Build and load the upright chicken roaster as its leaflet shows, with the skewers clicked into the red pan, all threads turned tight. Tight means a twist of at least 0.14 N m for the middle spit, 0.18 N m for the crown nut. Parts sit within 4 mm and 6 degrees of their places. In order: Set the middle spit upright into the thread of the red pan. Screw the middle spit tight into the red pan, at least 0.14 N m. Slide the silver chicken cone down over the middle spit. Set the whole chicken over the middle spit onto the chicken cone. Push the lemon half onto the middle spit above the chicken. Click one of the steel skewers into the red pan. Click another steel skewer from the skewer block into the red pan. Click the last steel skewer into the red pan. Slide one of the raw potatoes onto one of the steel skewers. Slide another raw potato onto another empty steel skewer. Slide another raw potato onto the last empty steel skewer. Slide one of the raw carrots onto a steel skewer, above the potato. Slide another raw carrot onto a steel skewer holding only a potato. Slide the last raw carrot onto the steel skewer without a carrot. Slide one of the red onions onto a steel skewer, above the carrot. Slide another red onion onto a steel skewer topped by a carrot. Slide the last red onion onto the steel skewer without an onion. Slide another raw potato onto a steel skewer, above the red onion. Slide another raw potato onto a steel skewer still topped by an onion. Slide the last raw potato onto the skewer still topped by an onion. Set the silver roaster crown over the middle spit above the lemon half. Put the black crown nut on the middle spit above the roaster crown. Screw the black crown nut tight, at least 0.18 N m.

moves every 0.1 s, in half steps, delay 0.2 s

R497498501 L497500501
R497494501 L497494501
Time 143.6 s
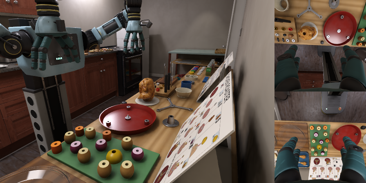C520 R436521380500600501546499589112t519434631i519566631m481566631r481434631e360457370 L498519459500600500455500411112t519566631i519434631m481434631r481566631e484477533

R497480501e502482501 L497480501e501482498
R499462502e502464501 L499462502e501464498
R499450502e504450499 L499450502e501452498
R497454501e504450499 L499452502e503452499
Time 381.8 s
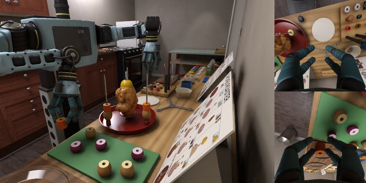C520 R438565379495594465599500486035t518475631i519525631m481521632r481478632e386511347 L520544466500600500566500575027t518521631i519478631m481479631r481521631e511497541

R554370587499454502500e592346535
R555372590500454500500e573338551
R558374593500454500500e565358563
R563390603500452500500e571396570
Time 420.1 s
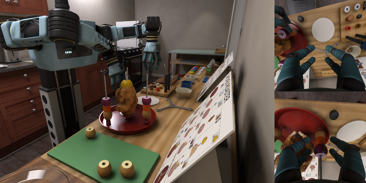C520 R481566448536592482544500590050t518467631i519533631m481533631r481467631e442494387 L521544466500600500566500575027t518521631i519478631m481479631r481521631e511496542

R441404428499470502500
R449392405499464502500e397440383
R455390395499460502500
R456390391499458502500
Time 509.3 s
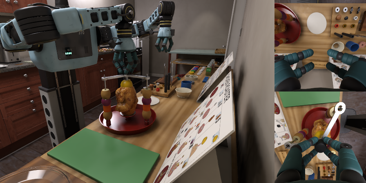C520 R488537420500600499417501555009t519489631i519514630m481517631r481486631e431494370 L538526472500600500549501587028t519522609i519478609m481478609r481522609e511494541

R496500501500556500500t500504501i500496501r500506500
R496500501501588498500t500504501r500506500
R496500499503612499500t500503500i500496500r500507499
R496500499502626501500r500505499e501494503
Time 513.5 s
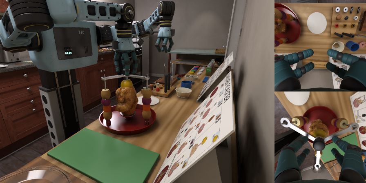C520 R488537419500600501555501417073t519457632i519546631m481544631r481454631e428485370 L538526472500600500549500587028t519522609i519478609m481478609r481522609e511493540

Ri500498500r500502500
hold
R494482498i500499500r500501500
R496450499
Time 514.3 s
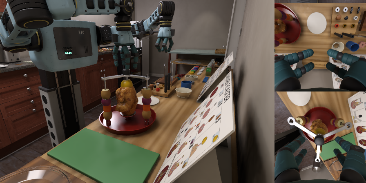C520 R486528417500600501562501421075t519454631i519546631m481546631r481454631e426481369 L538526473500600499549501587028t519522609i519478609m481478609r481522609e511493541

R410488370499394502500
R407498363499388502500
R405502362497386501500e381534434
R405502362497384501500e376530448
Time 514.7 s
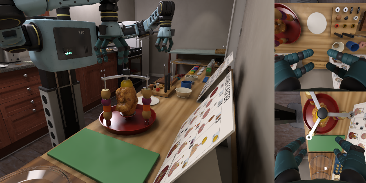C520 R473523397500600501595500468075t519454631i519546631m481546631r481454631e410484356 L538526472500600500549501587028t519522609i519478609m481478609r481522609e511494541

R410502372497390501500
R419502386497404503500
R438502417497428503500
R464502451
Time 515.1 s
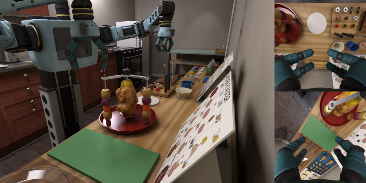C520 R458524375501600501595499531075t519454631i519546631m481546631r481454631e389490348 L538526472500600499549501587028t519522609i519478609m481478609r481522609e511494541

R485500482499482502500
R495500496
hold
R497500501
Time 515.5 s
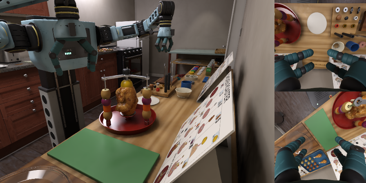C520 R454524369500600500588500548075t519454631i519546631m481546631r481454631e384491347 L538526472500600500549501587028t519522609i519478609m481478609r481522609e511494541

hold
hold
hold
R499500502
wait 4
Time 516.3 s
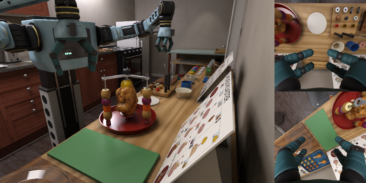C520 R454524369500600500588500548075t519454631i519546631m481546631r481454631e384491347 L538526472500600500549501587028t519522609i519478609m481478609r481522609e511494541

hold
hold
hold
hold
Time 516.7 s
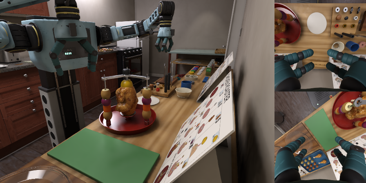C520 R454524369500600500588500548075t519454631i519546631m481546631r481454631e384491347 L538526472500600500549501587028t519522609i519478609m481478609r481522609e511494541

hold
hold
hold
hold
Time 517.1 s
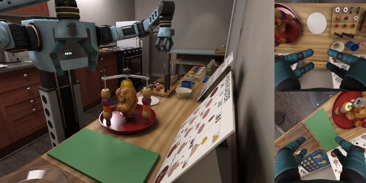C520 R454524369500600500588500548075t519454631i519546631m481546631r481454631e384491347 L538526472500600500549501587028t519522609i519478609m481478609r481522609e511494541

done
